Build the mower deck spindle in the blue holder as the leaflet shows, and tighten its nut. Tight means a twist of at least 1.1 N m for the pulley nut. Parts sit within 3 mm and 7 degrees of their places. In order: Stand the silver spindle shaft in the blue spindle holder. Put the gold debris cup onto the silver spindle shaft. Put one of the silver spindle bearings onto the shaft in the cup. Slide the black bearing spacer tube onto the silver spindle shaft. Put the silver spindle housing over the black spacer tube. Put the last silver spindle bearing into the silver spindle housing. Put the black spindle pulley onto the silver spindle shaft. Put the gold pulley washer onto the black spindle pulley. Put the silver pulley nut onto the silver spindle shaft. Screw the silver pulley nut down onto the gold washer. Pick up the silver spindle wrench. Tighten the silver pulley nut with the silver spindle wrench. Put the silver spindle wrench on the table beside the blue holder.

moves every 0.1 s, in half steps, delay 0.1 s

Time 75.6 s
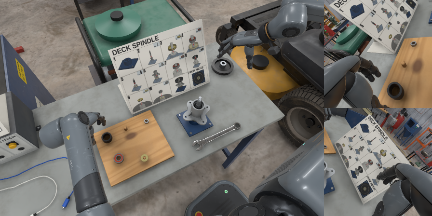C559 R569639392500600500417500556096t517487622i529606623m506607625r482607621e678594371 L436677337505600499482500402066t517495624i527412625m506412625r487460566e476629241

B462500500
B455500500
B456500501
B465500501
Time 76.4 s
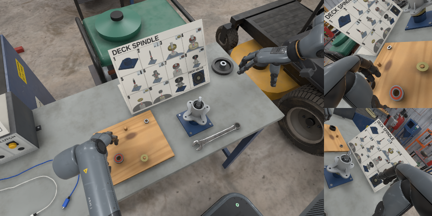C559 R584638372500600500417500556096t517487622i529606623m506607625r482607621e693594352 L451676316505600499482500402066t517495624i527412625m506412625r487460566e491629221

hold
hold
hold
hold
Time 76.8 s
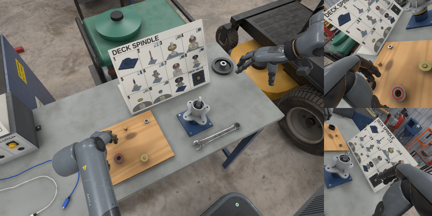C559 R584639372500600500417500556096t517487622i529606623m506607625r482607621e692594352 L451676317505600499482500402066t517495624i527412625m506412625r487460566e490629222

hold
hold
L504500497i500501500m500501500
L511514496
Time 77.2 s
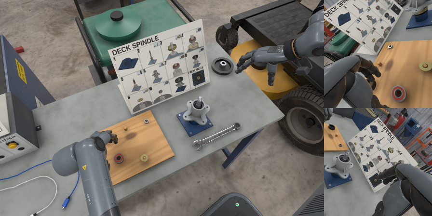C559 R583639373500600500417500556096t517487622i529606623m506607625r482607621e692594352 L450677318505600499482500402066t517495624i527412625m506412625r487460566e490629222

L518530495t501491500i500504500m500504499r500500499
L522538495t500498500i500502500m500502500r500500501
L522540495t500495500i500503500m500503500r500500501
L520536496t500501500i500501500m500501500
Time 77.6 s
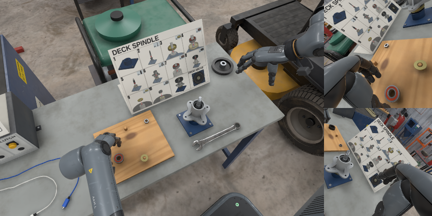C559 R583639373500600500417500556096t517487622i529606623m506607625r482607621e692594352 L454682317505600499482500402058t517490624i527415625m506415624r487460566e492631220

L514530498m500501500
L508526497t500501500
L503522499
L500512500
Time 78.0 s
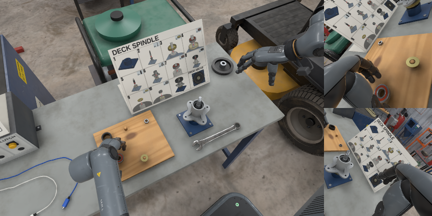C559 R583639373500600500417500556096t517487622i529606623m506607625r482607621e692594352 L457689316505600499482500402058t517490624i527416625m506416625r487460567e493634218

L500504500
hold
hold
Lt500498500i500503500m500503500
Lt500495500i500505500m500505500
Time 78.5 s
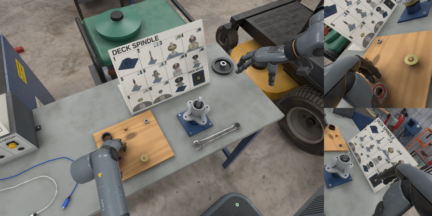C559 R583639373500600500417500556096t517487622i529606623m506607625r482607621e692594352 L457691316505600499482500402058t517490624i527416625m506416625r487460567e494634219

Li500505500m500505500
Lt500496500i500505500m500505500
Lt500496500i500505500m500505500
Lt500496500i500505500m500505500
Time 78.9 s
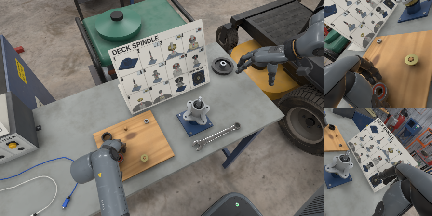C559 R583639373500600500417500556096t517487622i529606623m506607625r482607621e692594352 L457691316505600499482500402046t517485624i526423625m506422625r487460567e494634219

Lt500496500i500505500m500505500
Lt500496500i500505500m500505500
Lt500496500i500505500m500505500
Lt500496500i500505500m500502500
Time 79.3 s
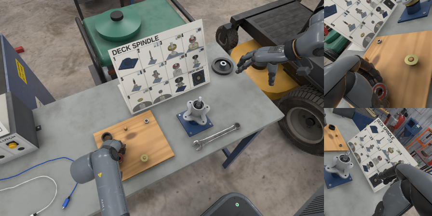C559 R583639373500600500417500556096t517487622i529606623m506607625r482607621e692594352 L457691316505600499482500402036t517481624i526428625m506428625r487460567e493634219

Lt499500500i500505500m500499500
Lt500494499i500502499m500503499r500500499
Lt501488498i500504499m500506498r500500497
Lt501490498i500503499m500505499
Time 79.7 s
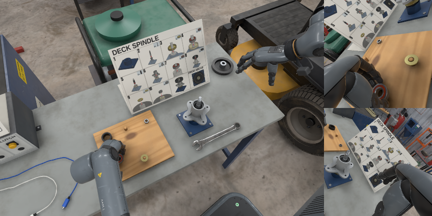C559 R583639373500600500417500556096t517487622i529606623m506607625r482607621e692594352 L457691316505600499482500402034t516481624i525431625m506429625r487460567e493634219

Lt501489498i500504499m500505499r500500497
Li500505499m500506498r500500497
L502496501r500500497
L512480508r500500497
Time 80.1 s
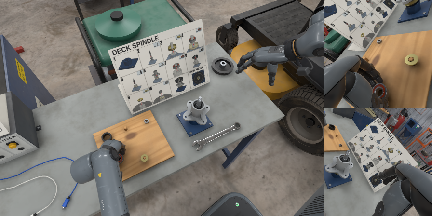C559 R583639373500600500417500556096t517487622i529606623m506607625r482607621e692594352 L457691316505600499482500402032t517479624i526431625m506429625r487460563e494634219

L526462515r500500497
L549450528t501489498i500505499m500506499
L570448540t500493498i500504499m500504499r500499497
L580446547t499504502i500499501m500499502r500500507
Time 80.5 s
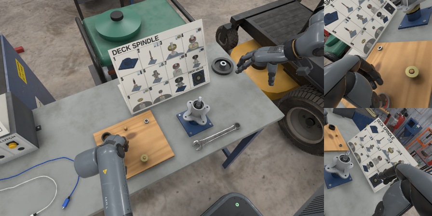C559 R583639373500600500417500556096t517487622i529606623m506607625r482607621e692594352 L463684319505600499482500402017t518469622i525436624m506435623r487460559e493633218

L559462535t499503502i500501501m500502501
L524484514t499501502m500502501r500500507
Lt500497500i500504500m500504500
Lt500495500i500504500m500504500
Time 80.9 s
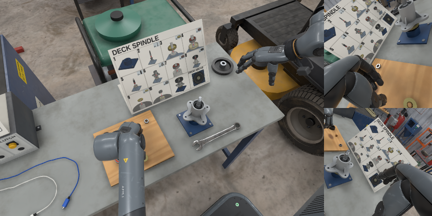C559 R584639373500600500417500556096t517487622i529606623m506607625r482607621e692594352 L475676326505600498482499402016t517470623i525437624m506437624r487460566e492632219

L500500500t500495500i500504500m500504500
Li500504500m500504500
Lt500496500i500504500m500504500
Lt500496500i500504500m500504500
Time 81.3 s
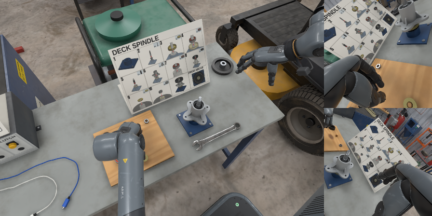C559 R583639373500600500417500556096t517487622i529606623m506607625r482607621e692594352 L475676326505600499482500402006t517465623i524442624m506442624r487460567e492632219

Lt500496500i500505500m500504500
L486506491t500507500i501492500m500492500
L465514481t500514500i501485500m500485500
L443524471t500518500i501485500m500481500
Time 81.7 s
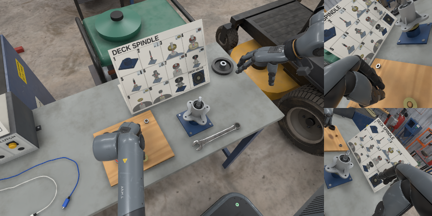C559 R583639373500600500417500556096t517487622i529606623m506607625r482607621e692594352 L473677325505600498482499402007t517465624i524442625m506441624r487460567e492632219

L424530464t500518500i502482500m500482500
L427532463t500517500i502483500m500484500
L441526470t500511500
L462514482
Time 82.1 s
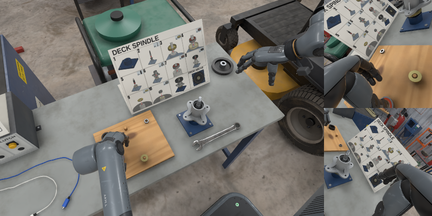C559 R583639373500600500417500556096t517487622i529606623m506607625r482607621e692594352 L458683318505600499482500402051t517487624i527419625m506419624r487460567e492632219

L484504492
hold
hold
hold
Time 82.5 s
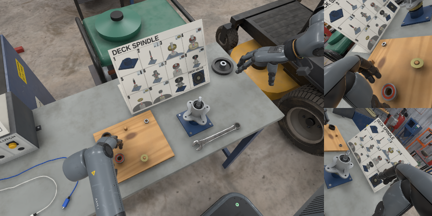C559 R583639373500600500417500556096t517487622i529606623m506607625r482607621e692594352 L454684316505600499482500402057t517490624i527416625m506416624r487460567e492632219

L512516499
L521530499
L516532499
L507526499
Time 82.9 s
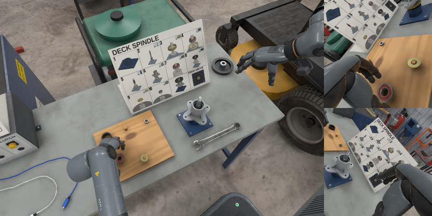C559 R583639373500600500417500556096t517487622i529606623m506607625r482607621e692594352 L457689316505600499482500402057t517490624i527416625m506416624r487460567e494634218

L503514499
hold
hold
Lt500494500i500505500m500505500
hold
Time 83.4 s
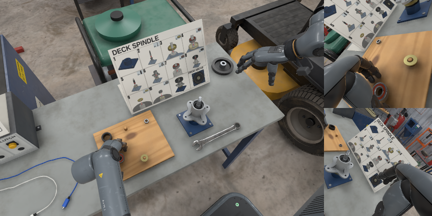C559 R583639373500600500417500556096t517487622i529606623m506607625r482607621e692594352 L457691316505600499482500402057t517490624i527416625m506416624r487460567e494635218

Lt500494500i500505500m500505500
Lt500496500i500505500m500505500
L500500500t500496500i500505500m500505500
Lt500496500i500505500m500505500
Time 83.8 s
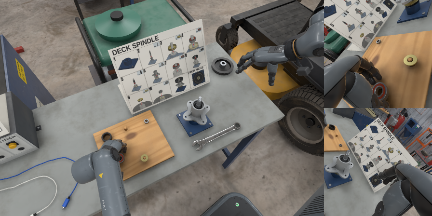C559 R583639373500600500417500556096t517487622i529606623m506607625r482607621e692594352 L457691316505600499482500402044t517484624i526422625m506422624r487460567e494635218

Lt500496500i500505500m500504500
Lt500496500i500505500m500504500
Lt500496500i500505500m500505500
Lt500498500i500501500m500501500
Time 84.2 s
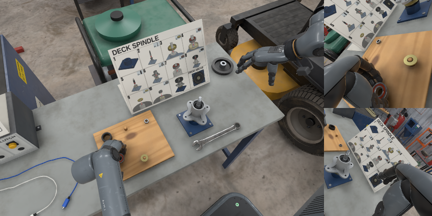C559 R583639373500600500417500556096t517487622i529606623m506607625r482607621e692594352 L457691316505600499482500402034t517480624i526429625m506428625r487460567e494635218

Lt501491498i500503499m500502499r500500498
Lt501485497i500506499m500505498r500500497
Lt501484496i499507498m500507498r500500497
Lt501484497i499509498m500509498r500500497
Lr500500497
Lr500500497
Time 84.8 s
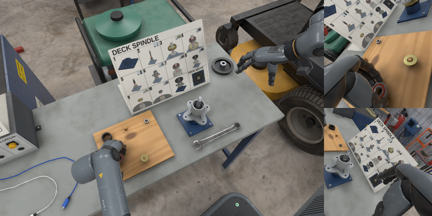C559 R583639373500600500417500556096t517487622i529606623m506607625r482607621e692594352 L457691316505600499482500402032t517478623i526430625m506428625r487459563e494635218

Lr500500497
L500494500
L502484501r500499497
L512474508
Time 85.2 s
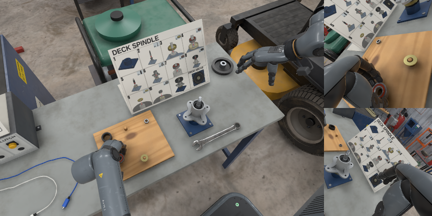C559 R583639373500600500417500556096t517487622i529606623m506607625r482607621e692594352 L457691316505600499482500402032t517478624i526430625m506429625r487459559e494635218

L531468519
L551460529r500499499
L566452538
L576448545
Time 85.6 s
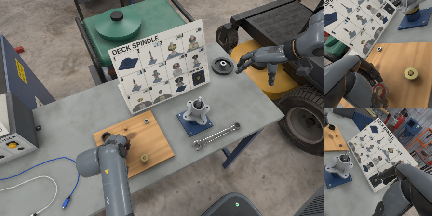C559 R583639373500600500417500556096t517487622i529606623m506607625r482607621e692594352 L464684319505600499482500402032t517478624i526430625m506429625r487458557e493633218

L580446547
L579446544
L579446544502500501500
L579448544e494494531
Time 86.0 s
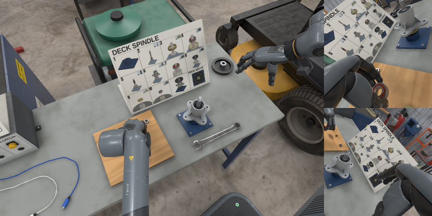C559 R583639373500600500417500556096t517487622i529606623m506607625r482607621e692594352 L481673329505600498482499402032t517478624i526430625m506429625r486458557e492633221

L578448546e493492539
L580446547
L580446547
L578446546
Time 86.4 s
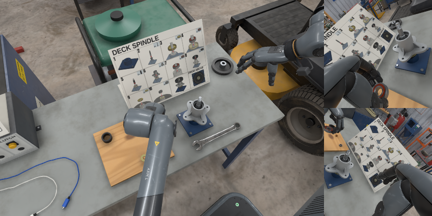C559 R583639373500600500417500556096t517487622i529606623m506607625r482607621e692594352 L498661339505600499482500402032t517478624i526430625m506429625r486458557e491632229

L579448544
L579448544
L579450544
L574464540
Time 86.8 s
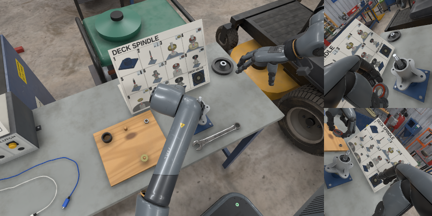C559 R583639373500600500417500556096t517487622i529606623m506607625r482607621e692594352 L516650349505600499482500402032t517478624i526430625m506429625r486458557e492630243

L567484536
L558500532
L551508529
L535508519502500501500
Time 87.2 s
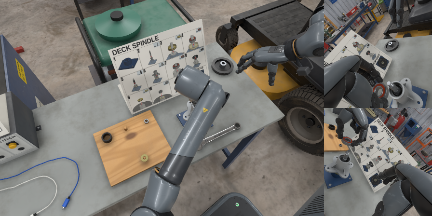C559 R583639373500600500417500556096t517487622i529606623m506607625r482607621e692594352 L531645357505600499482499402032t517478624i526430625m506429625r486458557e495630256

L516504508
hold
hold
hold
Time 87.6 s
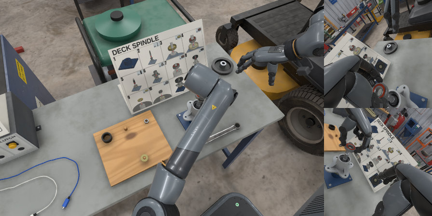C559 R583639373500600500417500556096t517487622i529606623m506607625r482607621e692594352 L535647360505600499482500402032t517478624i526430625m506429625r486458557e497631259

hold
L502506501
L503514499499500502500
L504518497
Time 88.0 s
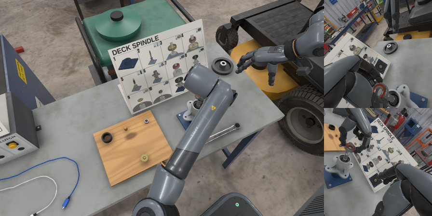C559 R583639373500600500417500556096t517487622i529606623m506607625r482607621e692594352 L535647360505600499482500402032t517478624i526430625m506429625r486458557e497631259

L501520498
L500524500
L500528500
L501532498
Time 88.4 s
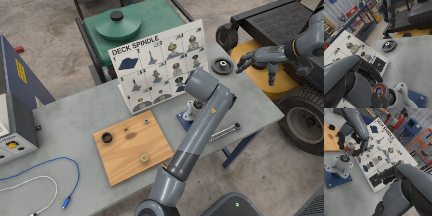C559 R583639373500600500417500556096t517487622i529606623m506607625r482607621e692594352 L536652360504600499482500402032t517478624i526430625m506429625r486458557e497633258

L501534498
L500530500
L500524500
L501512498
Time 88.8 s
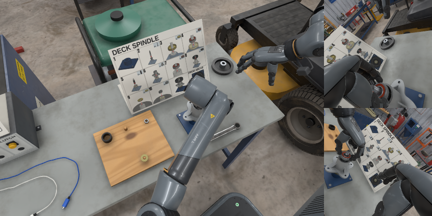C559 R583639373500600500417500556096t517487622i529606623m506607625r482607621e692594352 L536659360504600499482499402032t517478624i526430625m506429625r486458557e498636256

hold
hold
hold
L500500500
Rr501492501
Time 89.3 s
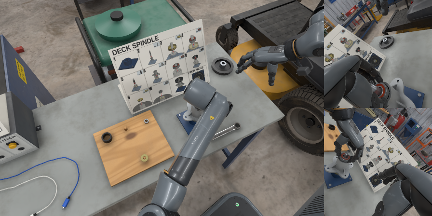C559 R583639373500600500417500556096t517487622i529606623m506607625r482607621e692594352 L536661360504600499482500402032t517478624i526430625m506429625r486458557e499636255

Rr503463497
Rr505438472
Rr504448451
Rr501475457
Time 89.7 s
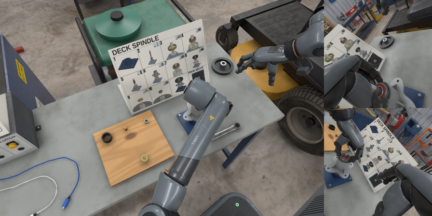C559 R583639373500600500417500556096t517487622i529606623m506607625r487552604e692594352 L536661360504600499482500402032t517478624i526430625m506429625r486458557e499636255

Rr500495478
Rr500499493
Rr500500495
R499508511500504500500t500505502i499495501m500494500r500501496 Lt501492498i500504499m500505498
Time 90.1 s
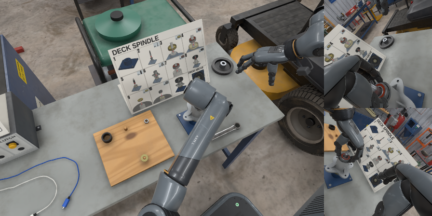C559 R583639373500600500417500556096t517487622i529606623m506607625r487539571e692594352 L536661360504600499482500402032t517478624i526430625m506429625r486458557e499636256

R501520531500510500500t500511502i499489501m500489500r500501497 Lt500501500i500501500m500501500
R500536555499514502500t500511502i499488501m500488500 L486496502i500499500m500499500
R501550576499520502500t500511500i499488500m500488500 L459488507t500501500i500498500m500498500
R501556587499524502500t500510500i499489500m500488500 L434492499500498500500t500501500i500498500m500498500
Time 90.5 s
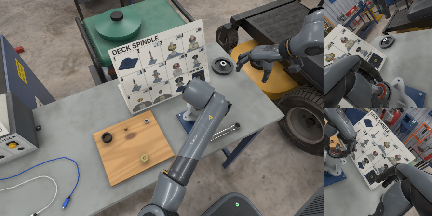C559 R583645382499600499422500562080t517498624i528593625m506595625r487540567e691597353 L534660360504600499482500402035t517480624i526429625m506428625r486458557e498636255

R500558589499526502500t500509500i499489500m500488500 L419506479502496501500t500503500i500496500m500496500r500501502
R500558589499526502500t500510500i500496500m500495500 L419520457502494501500t500508500i501491500m500491500r500501505
R502558589501526503500t500503500i500496500m500495500 L422530441502492501500t500508500i501491500r500502506
R502558589501526503500t500502500 L424538432502490501500r500501506
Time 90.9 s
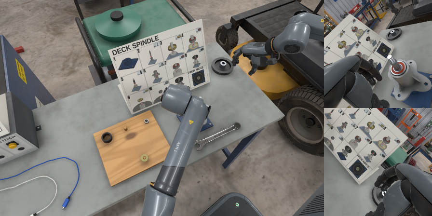C559 R584659404498600498437500578056t517511624i527582625m506583625r487540567e685608357 L514663352503600500486501401050t517486624i527420625m506419625r487459561e494635242

R502558589502526501500t500503500 L426540432502490501500r500501505
R501558591502528501500 L425540433502490501500r500500503
R501560591499528502500t500500499i500499500m500499500 L423540434500490500500
R502558589501526503500t500505499i500496499m500496499r500500499 L424540432500492500500r500500501
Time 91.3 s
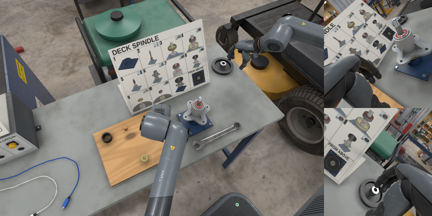C559 R584673424497600497454501589051t517513624i527580625m506580625r487540567e675616361 L497672338502600502494502400054t517489624i527418625m506418625r487460566e493635224

R501556587501524503500t500501500i500499500m500500499r500499500 L425540433501492503500e502480430
R500548573501522503500i500501500m500501500r500500501 L427540434501490503500
R502536556502516501500r500500501 L427538434502490501500
R501520536502510501500 L437534441500492500500
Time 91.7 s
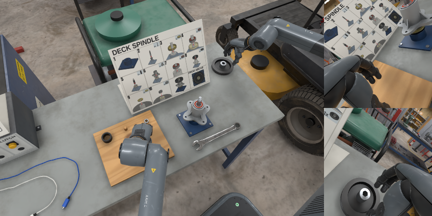C559 R584683438495600497468501595049t517514624i526579625m506580624r487540567e667621363 L483680325501600503500503400054t517489624i527418625m506418625r487460567e494632213

R499506515 L454524458500494500500
L472514475
L488506488
hold
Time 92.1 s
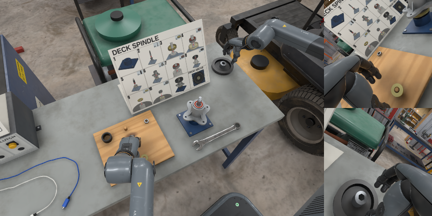C559 R584684441495600498470500595050t517514624i527580625m506580624r487540567e663622364 L474684317501600504503504400054t517489624i527418625m506418625r487460567e495629205

R500500500
hold
R491506496
R477516493
R469524492501500498500
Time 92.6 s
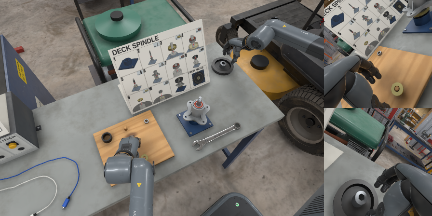C559 R584685441495600498470500595050t517514624i527580625m506580624r487540567e663623364 L474684317501600504503504400054t517489624i527418625m506418625r487460567e495629205

R471526491
R481524493
R493524497
R498518499
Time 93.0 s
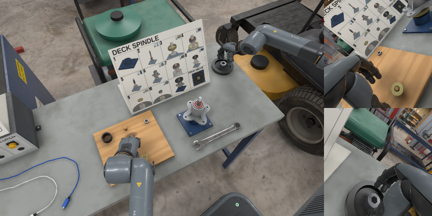C559 R578691439496600498470500595050t517514624i527580625m506580624r487540567e657625364 L474684317501600504503504400054t517489624i527418625m506418625r487460567e495629205

hold
hold
hold
Rt500505500i500495500m500495500
hold
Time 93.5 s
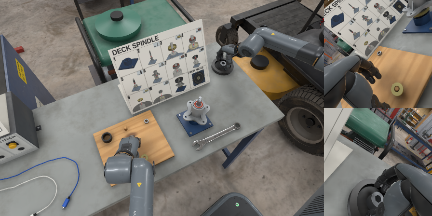C559 R578693439496600499470500595050t517514624i527580625m506580624r487540567e657626364 L474684317501600504503504400054t517489624i527418625m506418625r487460567e495629205

Rt500505500i500495500m500495500
Rt500504500i500495500m500495500
Rt500504500i500495500m500495500
Rt500504500i500495500m500495500
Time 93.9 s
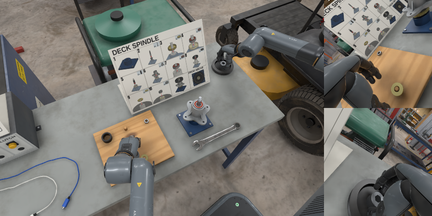C559 R578693439496600499470500595036t517520624i526573625m506572624r487540567e657626364 L474684317501600504503504400054t517489624i527418625m506418625r487460567e495629205

Rt500504500i500495500m500495500
Rt500505500i500495500m500495500
Rt500505500i500495500m500495500
Rt500505500i500495500m500501500
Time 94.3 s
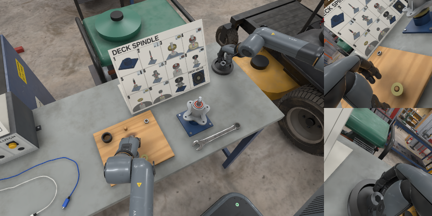C559 R578693439496600499470500595026t517525624i525567625m506567625r487540567e657626364 L474684317501600504503504400054t517489624i527418625m506418625r487460567e495629205

Rt500506499i500497499m500498499r500500499
Rt501517495i499492497m500492497r500500497
Rt503527491i499487496m500486495
R502500501t502521493i499490497m500489496r500500497
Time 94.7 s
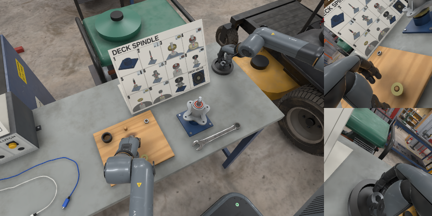C559 R578693439496600498470500595021t517528624i525565624m506566624r487540565e657626364 L474684317501600504503504400054t517489624i527418625m506418625r487460567e495629205

R501488498t503522492i499490497m500488495r500500497
R498466495t503525490i499488496m500486494r500500497
R493436488502496501500t503526490m500485494r500500497
R488412479502492501500t502526490i499488496r500500497e522474504
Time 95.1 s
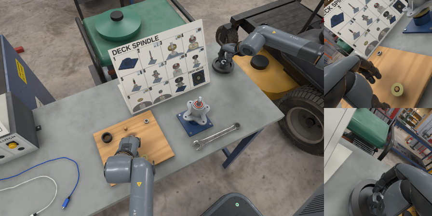C559 R577689439496600499470500595019t518530623i525563624m506566624r487540562e658625364 L474684317501600504503503400054t517489624i527418625m506418625r487460567e495629205

R485402471500492500500m500484493e520472505
R483400465500490500500r500501497
R477408456500486500500
R467424440498482499500
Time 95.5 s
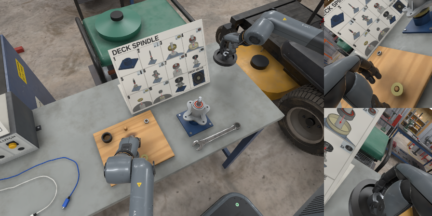C559 R573666431495600499462499592018t517530623i525563624m506566624r487541558e663617365 L474684317501600504503504400054t517489624i527418625m506418625r487460567e495629205

R460448426498478499500r500501499
R455470414500472500500
R453482409500470500500
R452478411500472500500
